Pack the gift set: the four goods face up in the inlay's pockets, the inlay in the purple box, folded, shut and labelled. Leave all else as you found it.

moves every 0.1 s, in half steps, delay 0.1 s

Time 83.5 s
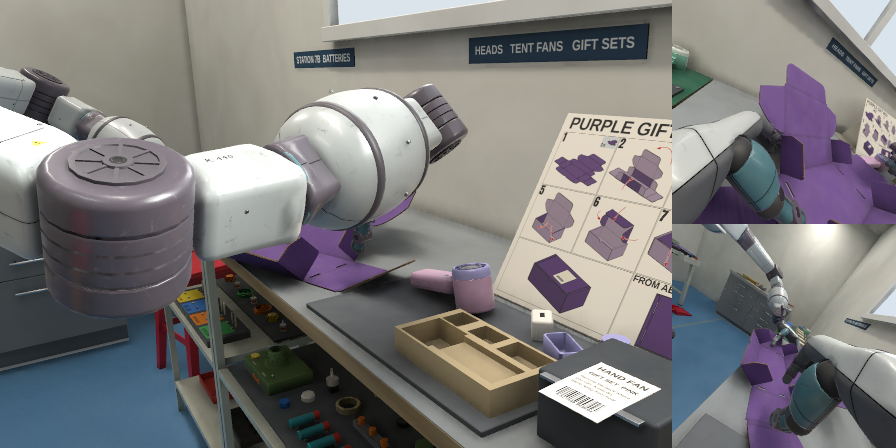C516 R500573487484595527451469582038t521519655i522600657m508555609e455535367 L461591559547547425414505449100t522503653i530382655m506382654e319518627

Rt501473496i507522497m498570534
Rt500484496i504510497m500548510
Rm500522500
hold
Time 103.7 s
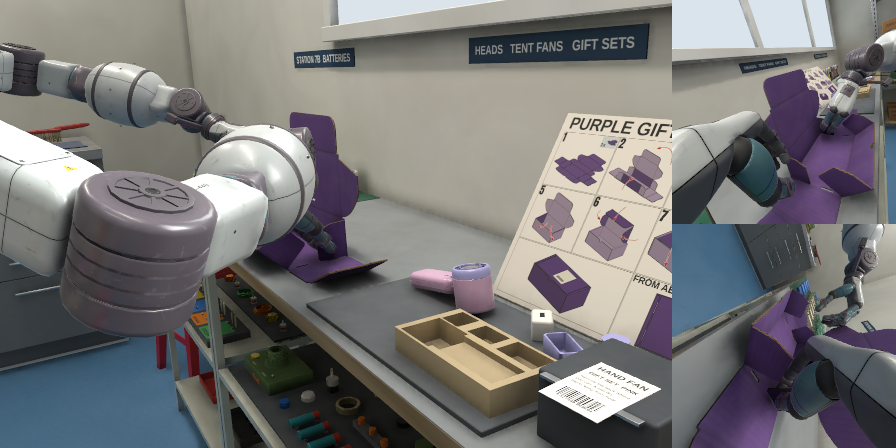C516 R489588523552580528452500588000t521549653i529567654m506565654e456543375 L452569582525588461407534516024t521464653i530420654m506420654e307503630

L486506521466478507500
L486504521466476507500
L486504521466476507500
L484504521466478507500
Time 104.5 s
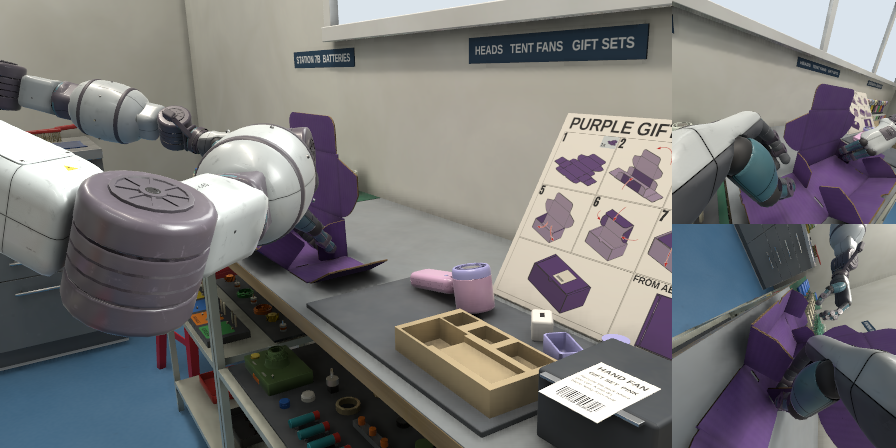C516 R489588523552580528452500588000t521549653i529567654m506565654e456543375 L446569589533568435406523476024t521464653i530420654m506420654e295509629

L484506519466478507500e465530493
L484506519466478507500e461534491
L486504519468478507500e463530491
L491504513480486504500e477520494
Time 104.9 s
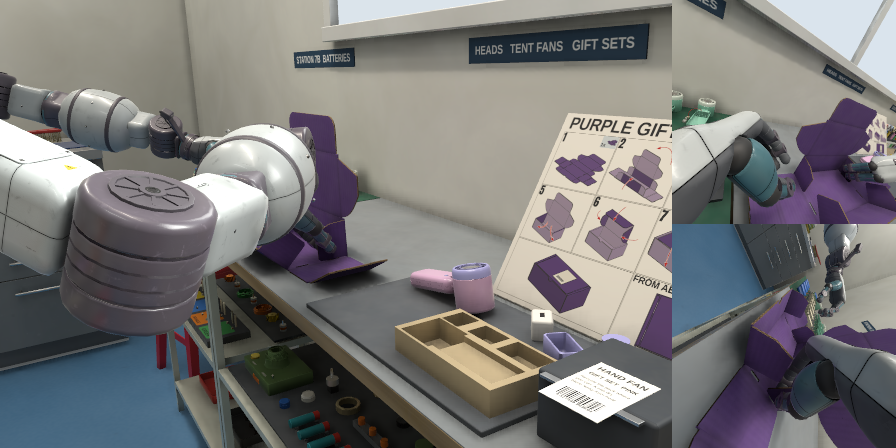C516 R489588523552580528452500588000t521549653i529567654m506565654e456543375 L443569593541554426410510457024t521464653i530420654m506420654e288514628

L498502504492494501500e494504499
L502500500
hold
hold
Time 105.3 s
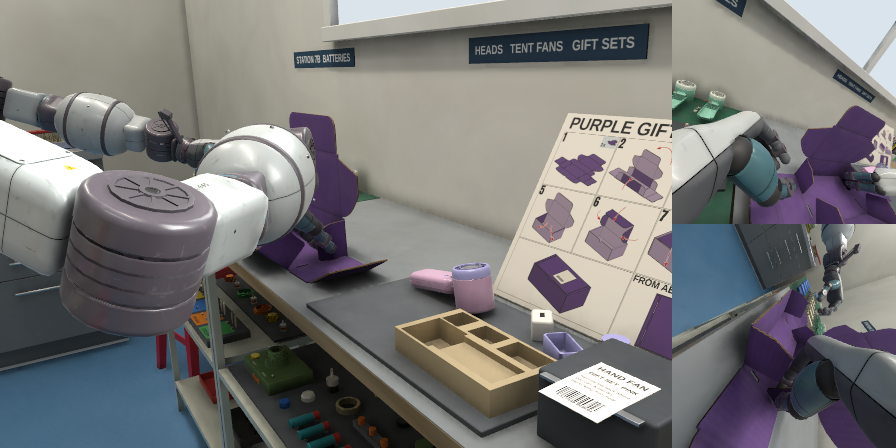C516 R489588523552580528452500588000t521549653i529567654m506565654e456543375 L443569594544550425412506453024t521464653i530420654m506420654e286516628

hold
L502502500t500502500i500498500m500498500
Lt500506500i500495500m500494500
Lt500509500i500491500m500491500
Lt500511500i500489500m500489500
Lt500511500i500489500m500489500
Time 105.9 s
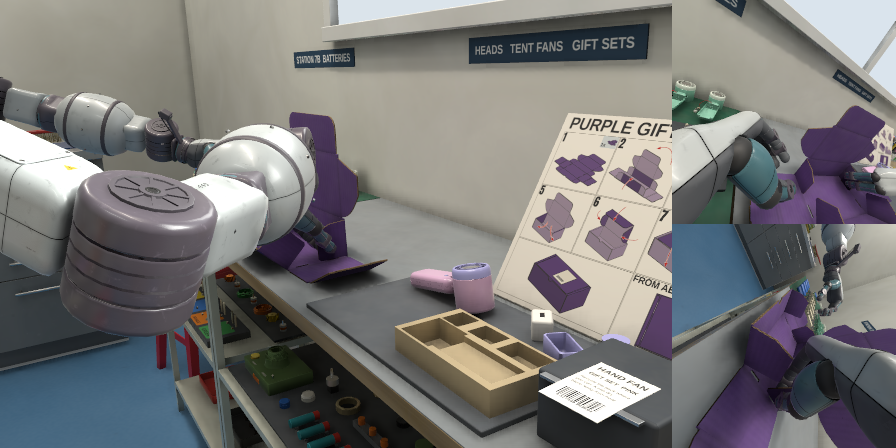C516 R489588523552580528452500588000t521549653i529567654m506565654e456543375 L443570594544550425412506453033t521469653i530415654m506415654e286516628

Lt500511500i500489500m500489500
Lt500512500i500489500m500489500
Lt500512500i500489500m500489500
Lt500512500i500489500m500489500
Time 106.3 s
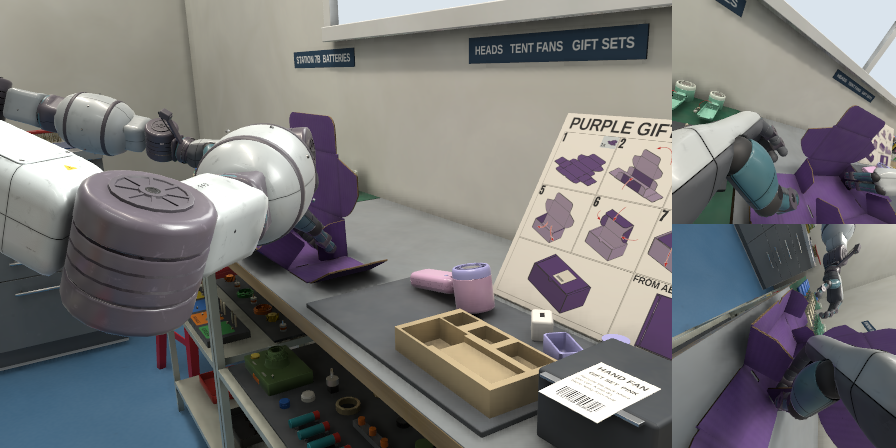C516 R489588523552580528452500588000t521549653i529567654m506565654e456543375 L443570594544550425412506453060t521482653i530402654m505401654e286516628

Lt500512500i500489500m500489500
Lt500512500i500489500m500489500
Lt500511500i500489500m500489500
Lt500511500i500491501m500489500
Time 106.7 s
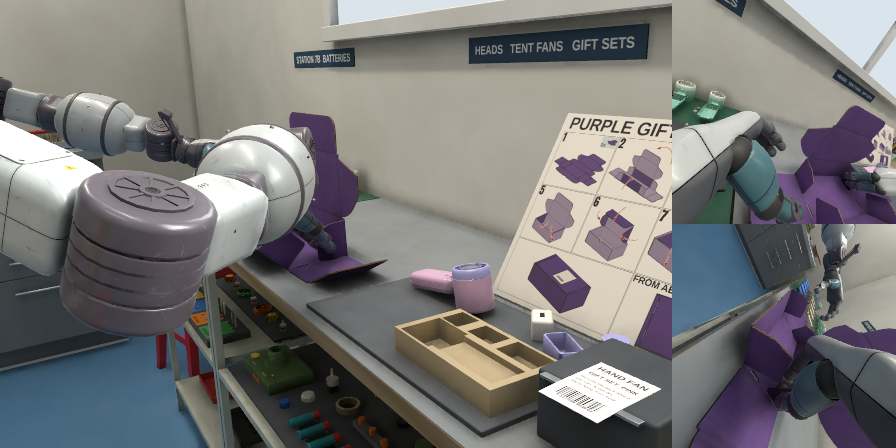C516 R489588523552580528452500588000t521549653i529567654m506565654e456543375 L443570594544550425412506453089t521497653i530388654m505387654e286516628

Lt501511499i500489500m500489500
Lt501511499i500492500m500489500
Lt501511497i500489497m500488498
Lt500512495i500489495m501488496
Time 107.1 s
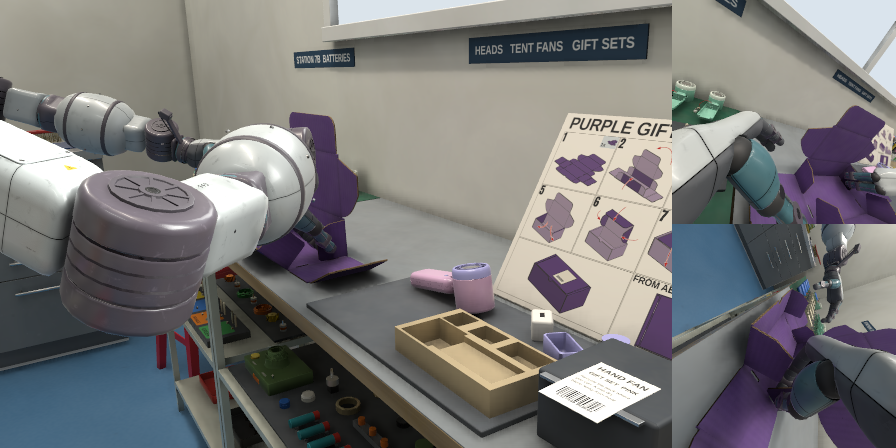C516 R489588523552580528452500588000t521549653i529567654m506565654e456543375 L443570594544550425412506453117t522511653i530373654m505373654e286516628

Lt499512493i500488493m501489493
Lt499512493i500486492m500489493
Lt499511493i500488491m500489492
Lt498511493i500488491m500488492
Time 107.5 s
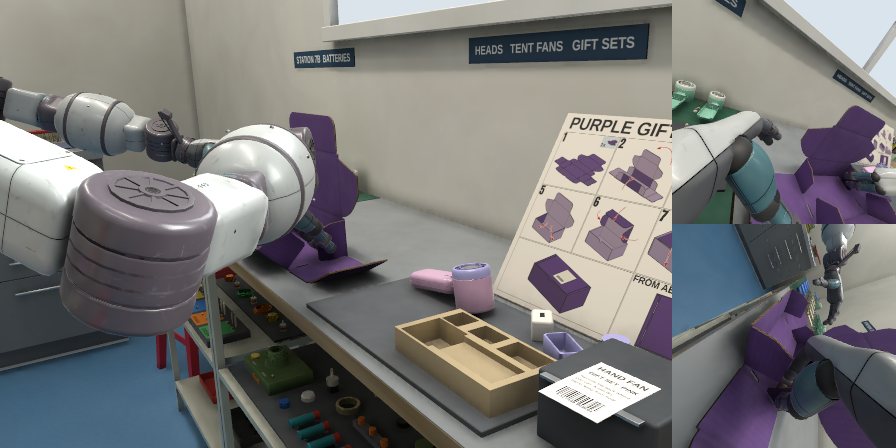C516 R489588523552580528452500588000t521549653i529567654m506565654e456543375 L443570594544550425412506453119t521525646i530360648m506360648e286516628

Lt500511490i500489490m500489490
Lt501510490i500489489m500490490
Lt502508492i500491491m500491491
Lt501505495
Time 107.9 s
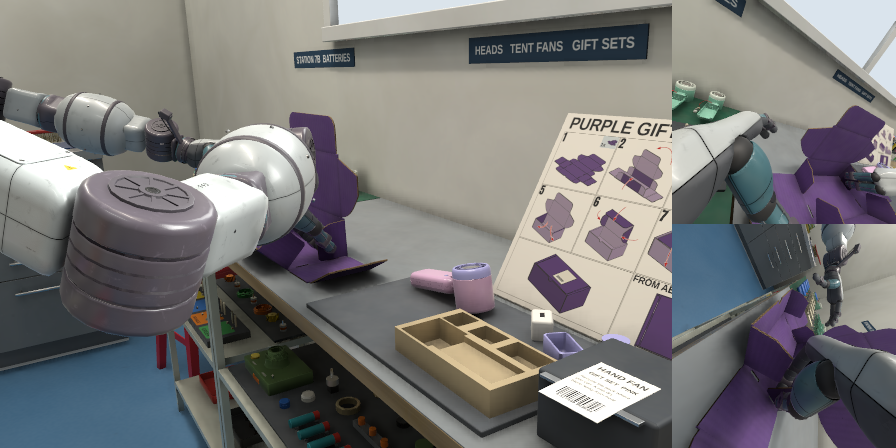C516 R489588523552580528452500588000t521549653i529567654m506565654e456543375 L443570594544550425412506453119t521540634i530344634m506344635e286516628

hold
L502502500
L509518483498500500500
L517536462
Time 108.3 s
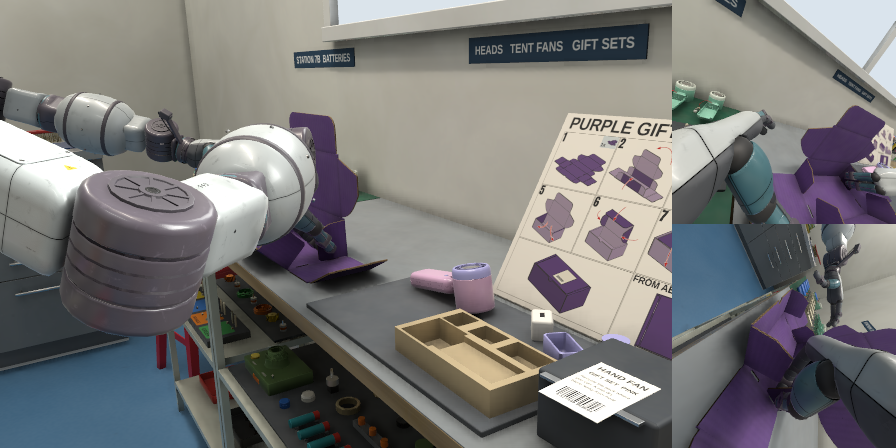C516 R489588523552580528452500588000t521549653i529567654m506565654e456543375 L443570594544550425412506453119t522544630i530340630m506340631e286516628

L522552448496498498500
L524552446
L522554448498498498500
L524552450498500498500
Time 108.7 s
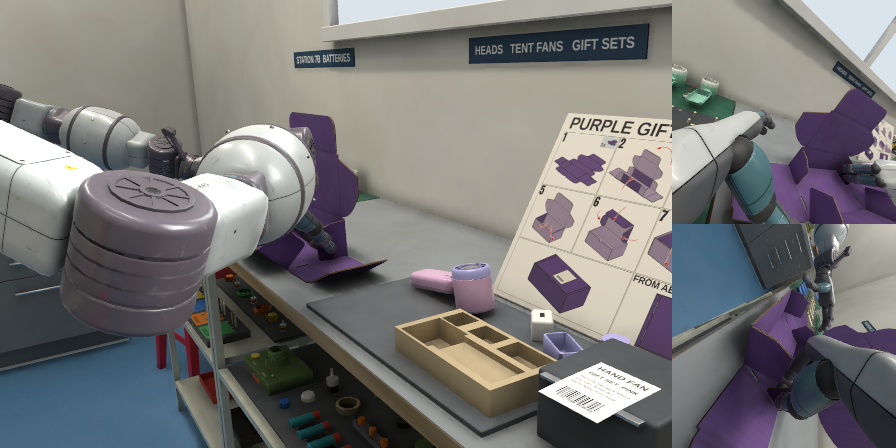C516 R489588523552580528453500588000t521549653i529567654m506565654e456543375 L447580582545548425413506452119t522544630i530340630m506340631e292524627

L526556450
L528554451
L530544447
L533534443
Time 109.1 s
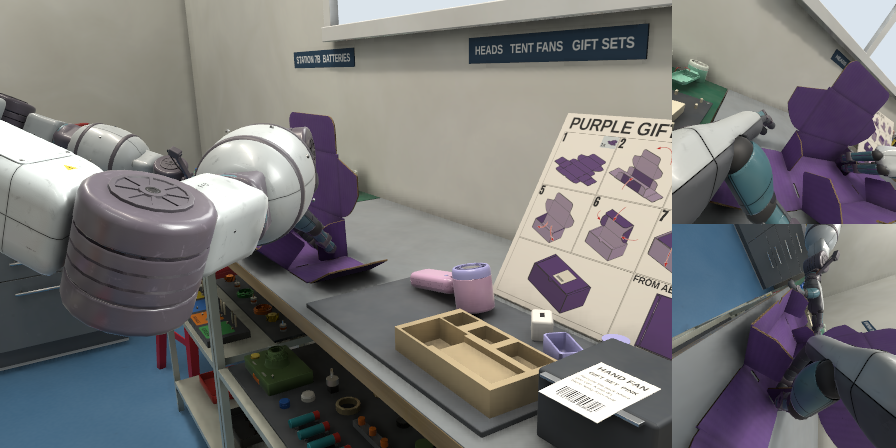C516 R489588523552580528453500588000t521549653i529567654m506565654e456543375 L451589573545547424412506452119t522544630i530340630m506340631e297530626

L537520437
L537512437
L524506454
hold
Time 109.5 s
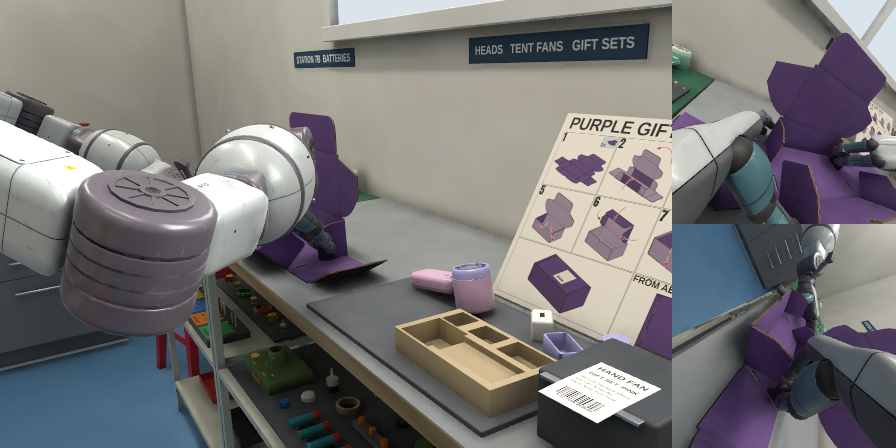C516 R489588523552580528453500588000t521549653i529567654m506565653e456543375 L458593560545547424413506452119t521545630i530340630m506340631e311530626

L502502498
hold
hold
hold
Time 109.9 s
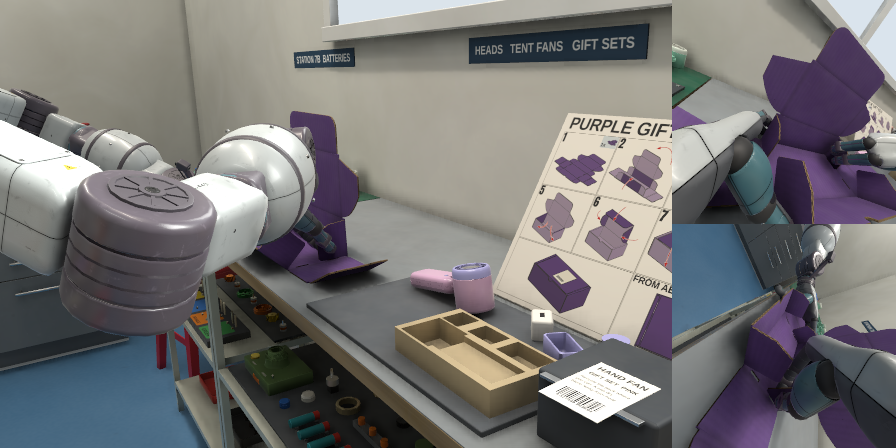C516 R489588523552580528453500588000t521548653i529567654m506565653e456543375 L458593560545547424413506452119t521545630i530340630m506340631e312530626

hold
Lt500500499
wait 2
L504500502t501500500i500503504m500504504
L506498503t501500500i500507507m500507507
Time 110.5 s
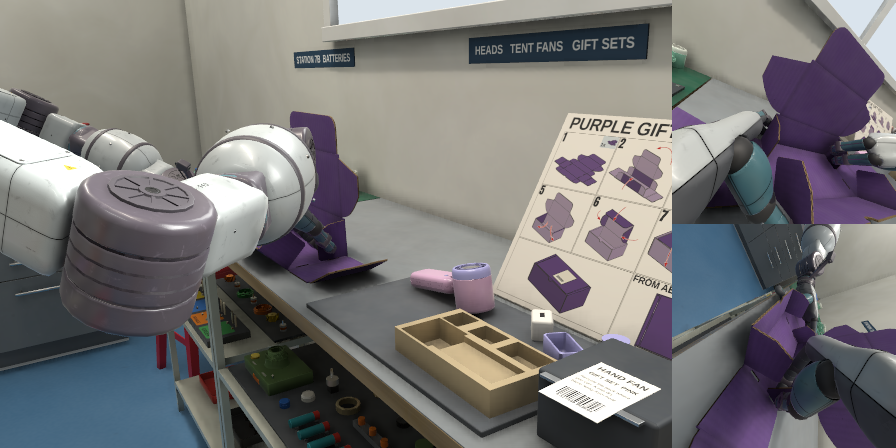C516 R489588523552580528453500588000t521548653i529567654m506565653e456543375 L458593560545547424413506452119t520545630i530340630m506340631e312530626

L506498503498500502500i500510509m500510509
L506498503i500506505m500511509
Rt505517494i500492497 L506500501i500499498m500511509
L506500500500500502500i500497497m500511509
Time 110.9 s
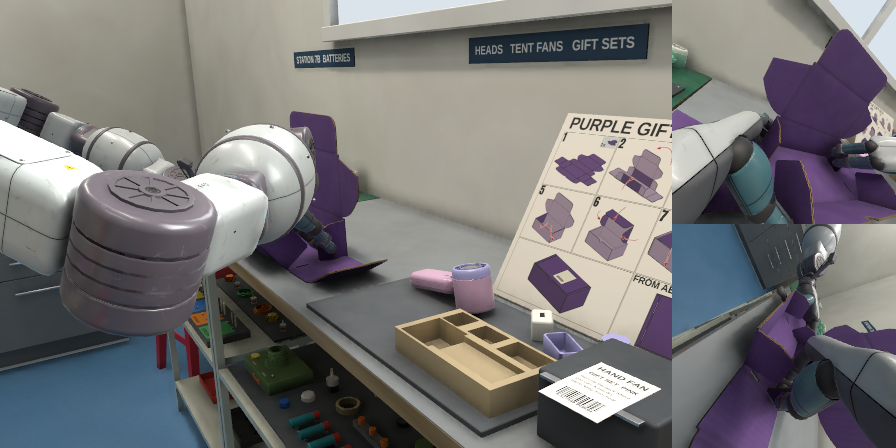C516 R489588523552580528453500588000t521548653i529567654m506565653e456543375 L459592561545546424413505452119t521545630i530347638m506351642e312529626

L506500501m500511508
L508498501t501498502i500503502m500499498
L508498501498500502500t500494504i500506504m500498496
L508498501t500491507i500508505m500498496
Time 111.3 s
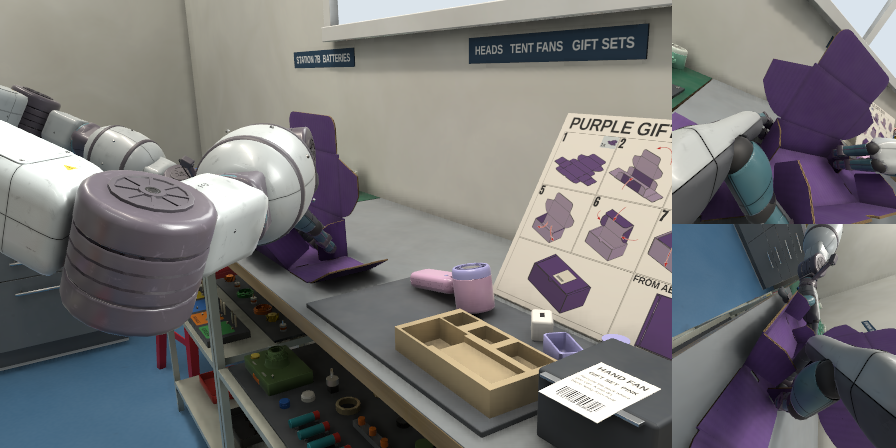C516 R489588523552580528453500588000t521548653i530567654m506565653e456543375 L460592561545547424413505451119t521545629i530345635m506358649e313528626

L508498503t501492506m500502500
L508500501500500502500t501492505i500505503m500504502
L510498501t501493504i500505503m500505503
L510498501t501493504i500504503
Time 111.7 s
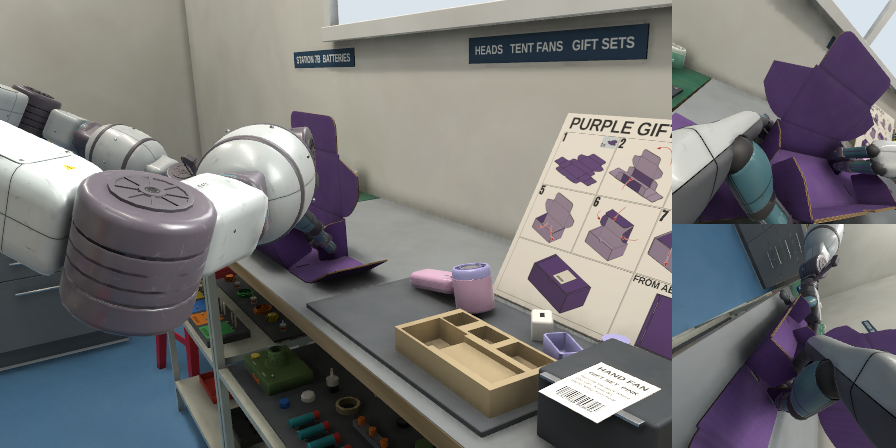C516 R490588523552580528453500588000t521548653i530567654m506565653e456543375 L461591561544547423412504452119t520539634i530353640m506358646e314527626

L510498501500498502500
Lm500503501
L510498499498500502500t501495503i500502501m500503501
L510500499
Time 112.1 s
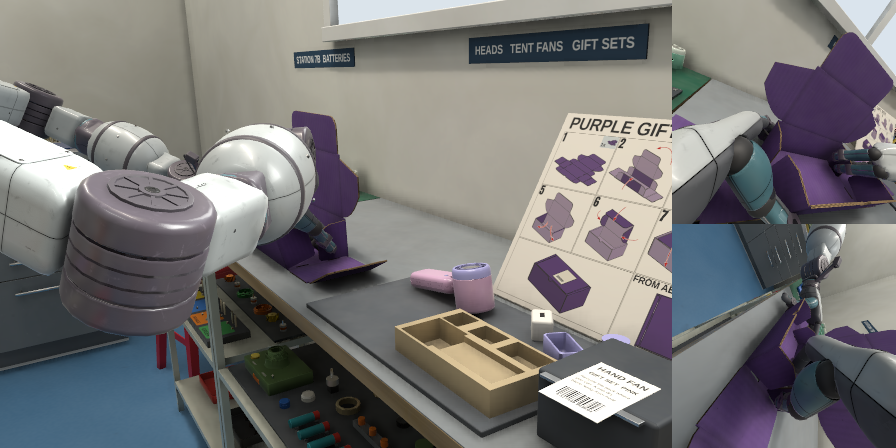C516 R490588523552580528453500588000t521548653i530567654m506565653e456543375 L462590562544547423412503452119t520536636i530356643m506360647e315526626

L510500501t502495503m500502501
L510500499500498502500i500501501
L508500499
hold
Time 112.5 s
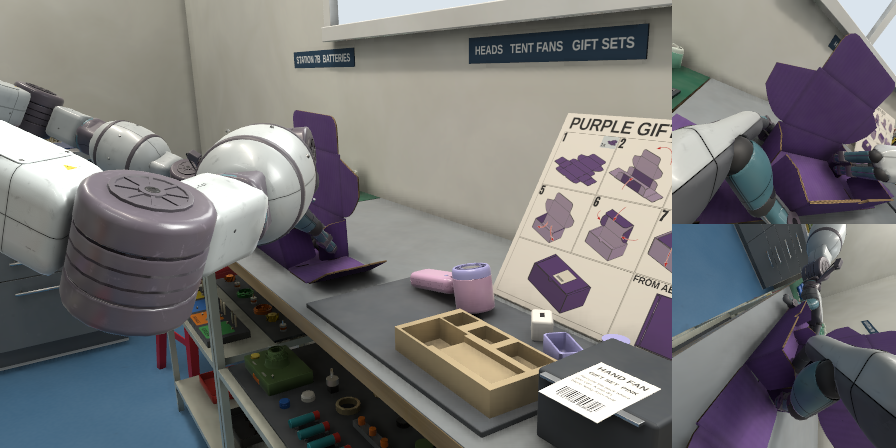C516 R490588523552580528453500588000t521548653i530567654m506564653e456543375 L463590562543547423412502453119t519535637i529357643m506362648e316526626

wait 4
L506502498
Li500501500
Lt503497502
hold
hold
Lt503494504i500502502m500502501
L504502502500500502500
L504502502500502502500t502493505i500503502m500503501
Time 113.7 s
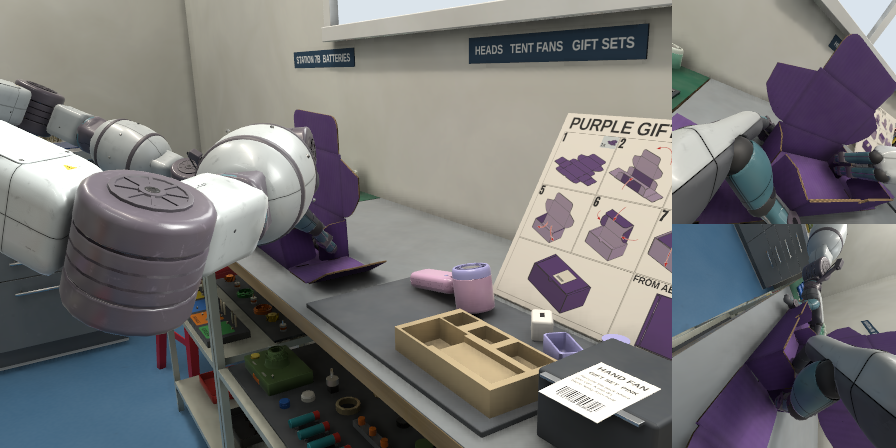C516 R490588523552580528453500588000t521548653i530567654m506564653e456543375 L463590563543547423412502453119t520534637i529359644m506362648e316525626

L504502502500502500500i500504502
L502504502500502500500t501496502i500505502m499504501
L500502504t500495503i500508504m500506503
L500502504500504502500t501494503i500509504m500507503
